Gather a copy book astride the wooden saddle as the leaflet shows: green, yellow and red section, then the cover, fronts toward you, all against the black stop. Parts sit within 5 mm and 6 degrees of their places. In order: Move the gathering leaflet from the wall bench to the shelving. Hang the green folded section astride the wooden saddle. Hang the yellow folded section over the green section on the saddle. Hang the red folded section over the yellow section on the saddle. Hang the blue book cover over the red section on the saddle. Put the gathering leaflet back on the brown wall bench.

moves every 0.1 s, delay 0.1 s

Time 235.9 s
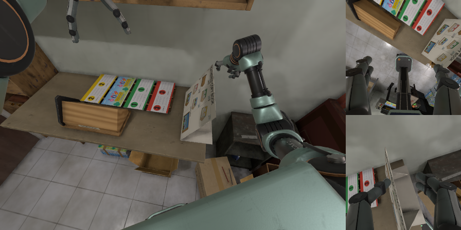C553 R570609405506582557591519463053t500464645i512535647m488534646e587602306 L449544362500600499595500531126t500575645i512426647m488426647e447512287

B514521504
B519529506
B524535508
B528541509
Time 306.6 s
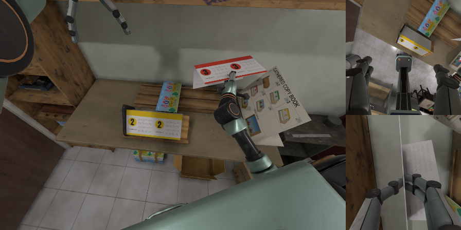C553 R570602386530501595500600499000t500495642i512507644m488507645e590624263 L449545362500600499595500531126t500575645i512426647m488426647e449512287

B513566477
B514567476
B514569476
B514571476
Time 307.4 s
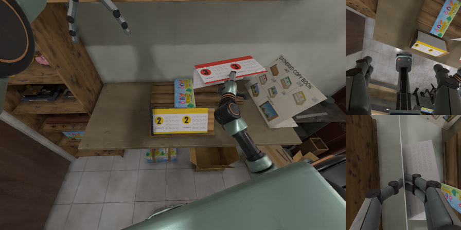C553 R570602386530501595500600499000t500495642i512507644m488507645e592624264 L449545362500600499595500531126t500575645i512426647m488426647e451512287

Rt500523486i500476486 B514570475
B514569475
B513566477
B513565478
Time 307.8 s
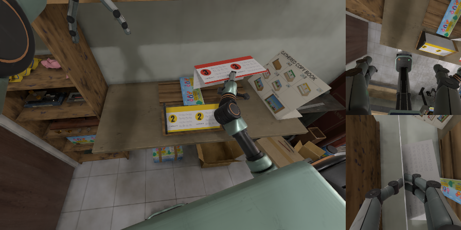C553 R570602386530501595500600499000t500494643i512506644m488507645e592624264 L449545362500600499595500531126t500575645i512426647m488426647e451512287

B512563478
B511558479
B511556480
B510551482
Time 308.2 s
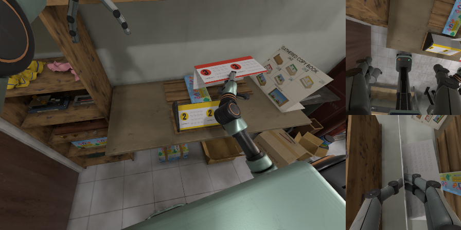C553 R570601386530501595500600499000t500494643i512506644m488507645e592624264 L449545362500600499595500531126t500575645i512426647m488426647e450512287

B509547484
B508543485
B507537487
B506531489
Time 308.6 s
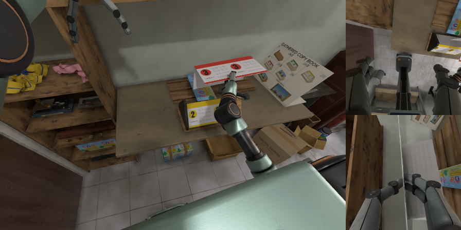C553 R570602386530501595500600499000t500494643i512506644m488507645e591624263 L449545362500600499595500531126t500575645i512426647m488426647e450512287

B505526491
B504521493
B503515495
B501509496
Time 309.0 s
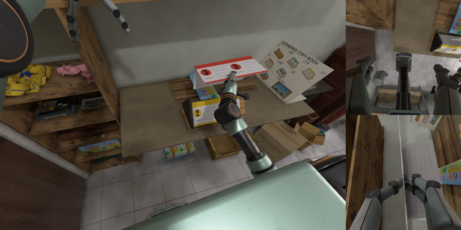C553 R570602386530501595500600499000t500494643i512506644m488507645e590624263 L449545362500600499595500531126t500575645i512426647m488426647e449512287

hold
hold
hold
hold
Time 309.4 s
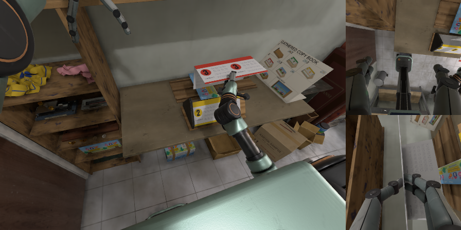C553 R570602386530501595500600499000t500494643i512506644m488507645e588624262 L449545362500600499595500531126t500575645i512426647m488426647e448512287

hold
hold
hold
hold
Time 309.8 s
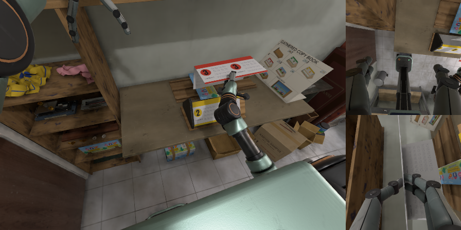C553 R570602386530501595500600499000t500494643i512506644m488507645e588624262 L449545362500600499595500531126t500575645i512426647m488426647e448512287

hold
R500500498
R500508498
R499518497
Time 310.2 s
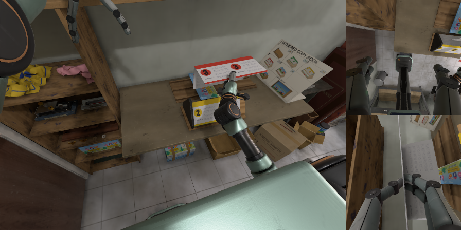C553 R570602386530501595500600499000t500494643i512506644m488507645e588624262 L449545362500600499595500531126t500575645i512426647m488426647e447512287

R499529495i500476485
R500538494501500500500
R501544493
R501547491501500500500
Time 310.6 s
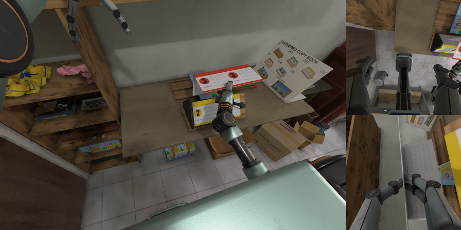C553 R571616384530500595500600500000t500494643i512506644m488507645e585626257 L449545362500600499595500531126t500575645i512426647m488426647e448512287

R501542487
R501539483
R501534480
R502533478
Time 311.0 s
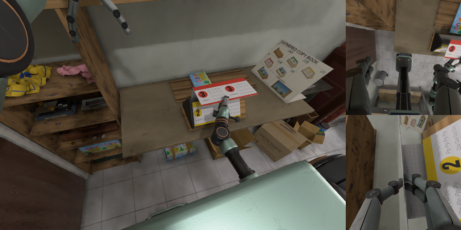C553 R571635379530499595500600501000t500494643i512506644m488507645e581627249 L449545362500600499595500531126t500575645i512426647m488426647e447512287

R502531478
R501530479
R498521484
R494513489
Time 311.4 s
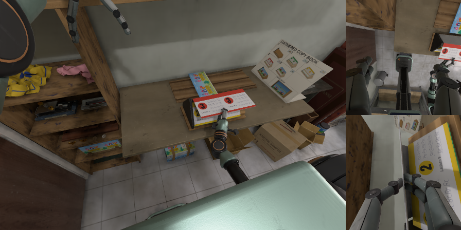C553 R572649370530499595500600501000t500494643i512506644m488507645e578627242 L449545362500600499595500531126t500575645i512426647m488426647e447512287

R491505493
R490501496
R494499497
R498500498500500500500t500518490i500481489m500485493
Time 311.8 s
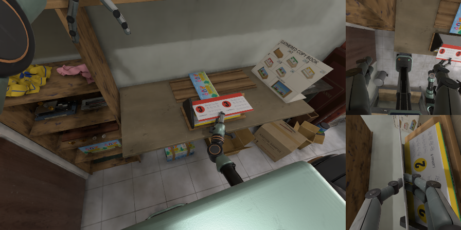C553 R569651368531499595500600501000t500494643i512506644m488507645e574628240 L449545362500600499595500531126t500575645i512426647m488426647e447512287

R499503499t500506497i500493497m500495498
R499506500t500499500i500501500m500501500
R499508499498500499500t500498500i500502500m500502500
R499509498496500499500t500501500i500499500m500500499
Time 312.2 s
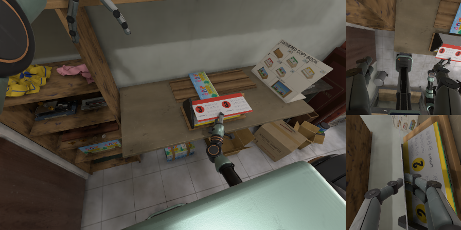C553 R568654368531500595500600500000t500492643i512508644m488509645e573628240 L449545362500600499595500531126t500575645i512426647m488426647e447512287

R499510499495500499500t500500499i500500499m500501500
R499512500493500498500t500497499i500503499m500504500
R499514502492500498500t500488501i500510501m500510501
R499514503492500498500t500490502i500508502m500506501
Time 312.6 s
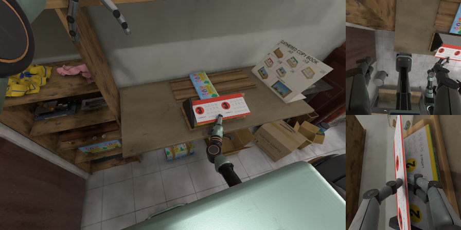C553 R568659368531508595502600491004t500490643i512511644m488511645e573628241 L449545362500600499595500531126t500575645i512426647m488426647e447512287

R498514504491500498500t500489502i500511502m500510501
R498513505491500498500t500494501i500506501m500506501
R498513505492500498500t500493501i500507501m500508501
R498513505493500498500i500504500
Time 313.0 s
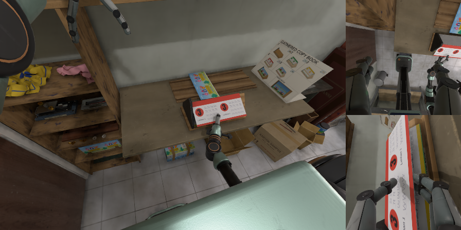C553 R568666371531519593505598478027t500478645i512522646m488521646e572629244 L449545362500600499595500531126t500575645i512426647m488426647e447512287

R498512503493500498500t500495500i500506500m500506500
R498510502493499498500i500504500
R499508502494500498500t500495500i500505500m500505500
R499506503495500499500
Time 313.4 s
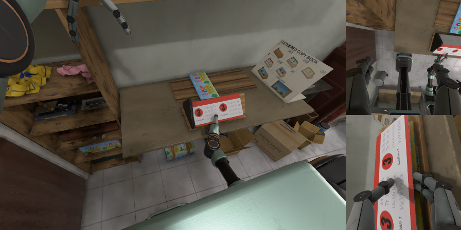C553 R567672373531527591509595468038t500472645i512528647m488527647e570629247 L449545362500600499595500531126t500575645i512426647m488426647e447512287

R499504502t500494500i500504500m500505500
R500503499498500500500t500496500m500505500
R500503496t500496500i500504500m500509501
R501502492m500510501
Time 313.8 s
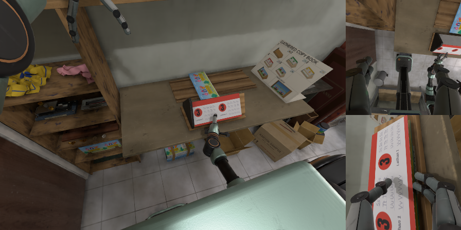C553 R567674373532531589509593464047t500466646i512532647m488529646e570630249 L449545362500600500595500531126t500575645i512426647m488426647e447512287

R504495485503500500500i500502500m500504500
R506486477506500501500m500500499
R507478473510500502500m500499500
R506474474512500503500
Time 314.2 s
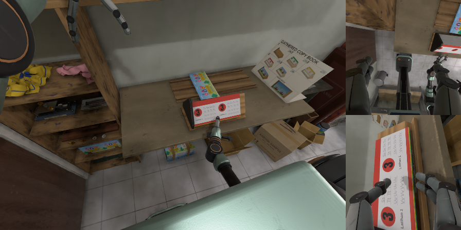C553 R569671366531527591508595469053t500465646i512534647m488535646e572629242 L449545362500600499595500531126t500575645i512426647m488426647e448512287

R505476478513500503500
R503481484512500503500
R501488491508500502500
R501494495504500501500
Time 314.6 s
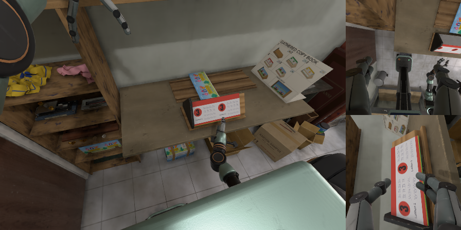C553 R571662358530512594504599486053t500465646i512534647m488535647e576626233 L449545362500600499595500531126t500575645i512426647m488426647e447512287

hold
hold
hold
hold
hold
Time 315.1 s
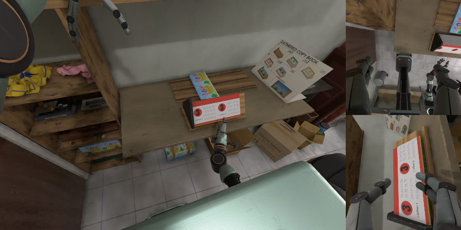C553 R571661358530510595503599488053t500465646i512534647m488535647e577625232 L449545362500600499595500531126t500575645i512426647m488426647e447512287

R500499499
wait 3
R500489499
R499477499501500500500
R495467503502498499500
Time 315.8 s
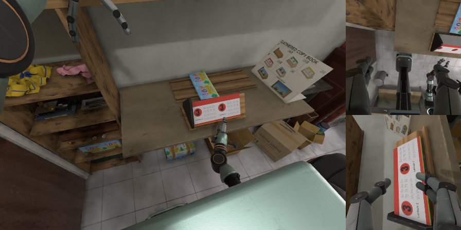C553 R571659358530511595503599488053t500465646i512534647m488535647e577625231 L449545362500600499595500531126t500575645i512426647m488426647e447512287

R490462509503495498500
R481463519505490496500
R473468528507486495500
R471472531508484494500
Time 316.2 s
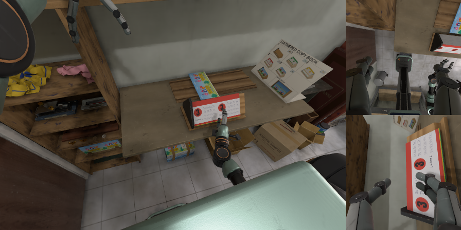C553 R567644363523505597507599493053t500465646i512534647m488535647e580625233 L449545362500600500595500531126t500575645i512426647m488426647e447512287

R470473531508483494500
R470473530507483494500
R470474529507484493500
R470475526506484492500
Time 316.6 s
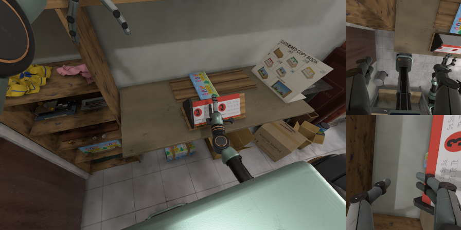C553 R553633376499493600516599507053t500465646i512534647m488535647e581626243 L449545362500600499595500531126t500575645i512426647m488426647e447512287

R471478523504484491500
R472480522502484489500
R473483520501484488500
R475485519501485488500
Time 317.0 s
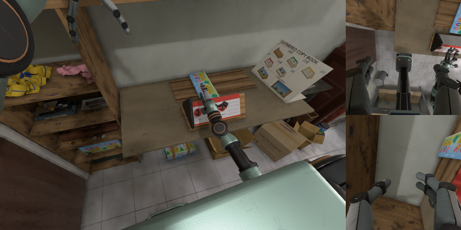C553 R540623388475489596526595518053t500465646i512534647m488535647e582627256 L449545362500600499595500531126t500575645i512426647m488426647e447512287

R479489518499487487500
R483491517497488485500
R487495516496489484500
R491496516495490484500
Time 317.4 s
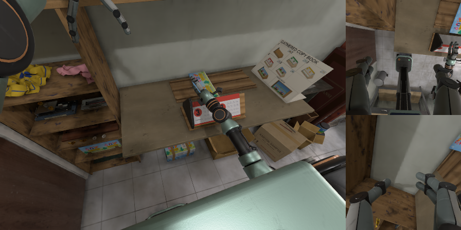C553 R530619396454497589540589524053t500465646i512534647m488535647e583625268 L449545362500600499595500531126t500575645i512426647m488426647e447512287

R496498516494492484500
R502501515493495484500
R507502514491497484500
R512503512490499484500
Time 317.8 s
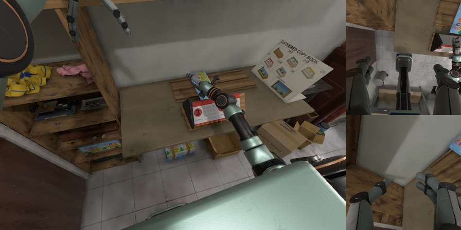C553 R528619403446517582558579522053t500465646i512534647m488535647e584621280 L449545362500600499595500531126t500575645i512426647m488426647e447512287

R517503512490500483500
R521504511490502484500
R525503509490504485500
R528503506489506486500
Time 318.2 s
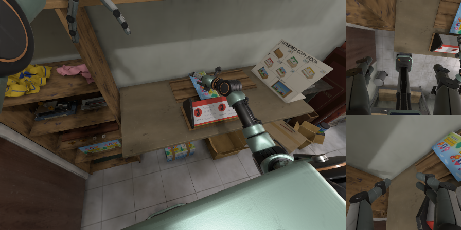C553 R536622409453541578575565511053t500465646i512534647m488535647e586616289 L449545362500600499595500531126t500575645i512426647m488426647e448512286

R530503504489507486500
R532502502489509486500
R533501500489510487500
R534501497489510488500
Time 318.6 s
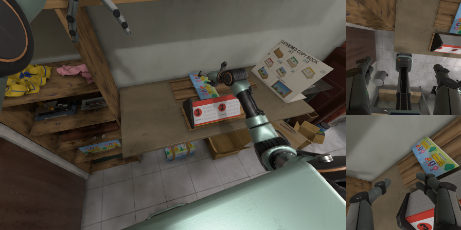C553 R549625412471562573587549493053t500465646i512534647m488535647e587612295 L449545362500600499595500531126t500575645i512426647m488426647e447512286

R533501494489511489500
R533501491489512490500
R530501489490511491500
R524501490492509492500
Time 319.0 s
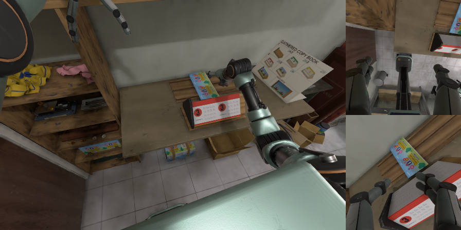C553 R565626410494576564591531472053t500465646i512534647m488535647e588608299 L449545362500600499595500531126t500575645i512426647m488426647e447512286

R517501491494507494500
R508500494497504497500
hold
hold
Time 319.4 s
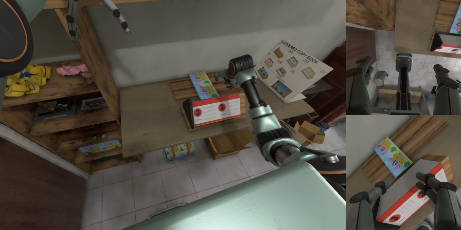C553 R573627406507582557589520460053t500465646i512534647m488535647e588607300 L449545362500600499595500531126t500575645i512426647m488426647e447512286

hold
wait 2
B500498501
B499493505
B497485510
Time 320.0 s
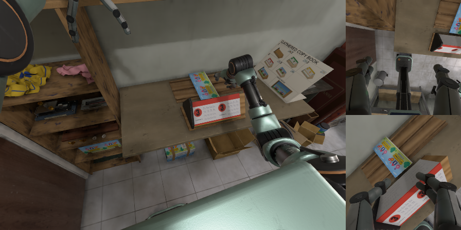C553 R574627406507582557589520460053t500465646i512534647m488535647e588607300 L449545362500600499595500531126t500575645i512426647m488426647e448512287

B496476515
B495468519
B494461523
B493454528
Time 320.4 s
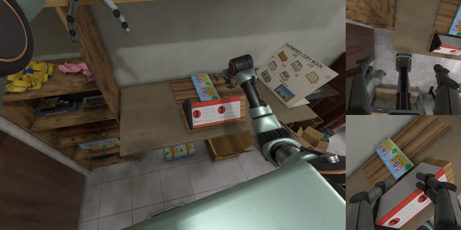C553 R574627406507582557589520460053t500465646i512534647m488535647e587607300 L449545362500600500595500531126t500575645i512426647m488426647e447512287

B492449532
B492444535
B492439538
L500500497 B491435540
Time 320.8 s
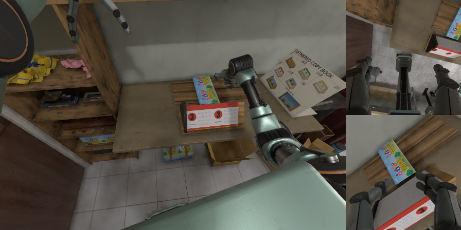C553 R574627407507582557589520460053t500465646i512534647m488535647e586607299 L449545362500600500595500531126t500575645i512426647m488426647e446512287

B491433541
B491430543
B491429544
B490431543
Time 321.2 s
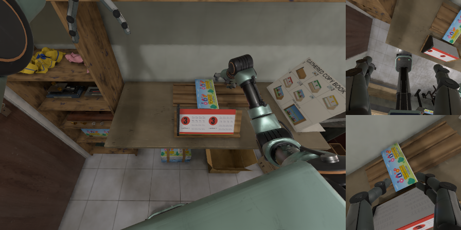C553 R574627407507582557589520460053t500465646i512534647m488535647e585607299 L449545362500600500595500531126t500575645i512426647m488426647e445512287

B491433542
B491434541
B492439538
B491440537
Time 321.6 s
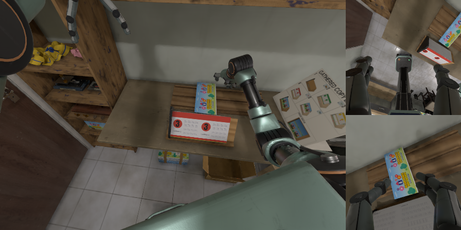C553 R573627407507582557589520460053t500465646i512534647m488535647e584607299 L449545362500600499595500531126t500575645i512426647m488426647e444512287

B492447533
B493452530
B494459526
B495467521
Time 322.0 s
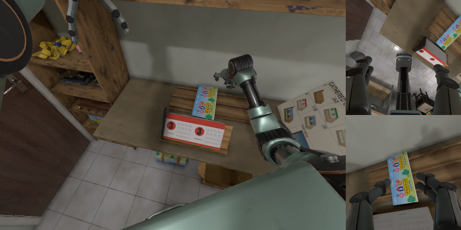C553 R573627407507582557589520460053t500465646i512534647m488535647e585607299 L449545362500600499595500531126t500575645i512426647m488426647e445512287

B496473516
B497481511
B498490507
hold
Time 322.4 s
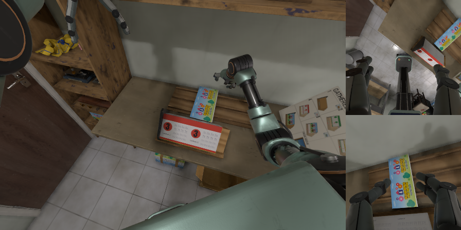C553 R573627406507582557589520460053t500465646i512534647m488535647e586607300 L448545362500600499595500531126t500575645i512426647m488426647e446511286

hold
hold
hold
hold
